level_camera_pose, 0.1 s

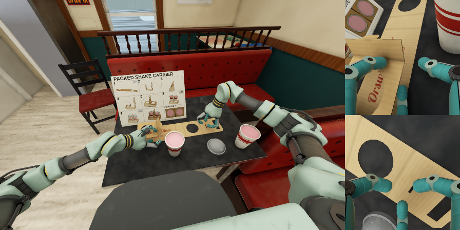R 197 534 461, -26 96 -5, 95 27 18, 35, tips 0 -26 132, 22 13 132, -22 12 132. L -96 526 353, 61 60 52, 70 -9 -71, 56, tips 0 36 146, 32 -18 146, -30 -18 146. Base. Camera 566, 0 71 71, 100 0 0
R549634365474596495595527518035t500500500i500500500m500500500 L476631338561560552570491429056t500500500i500500500m500500500 B500500500

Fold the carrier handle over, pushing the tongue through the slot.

R565636368489599497598511518036m499500500 L476633338561560552570490429063m490496501
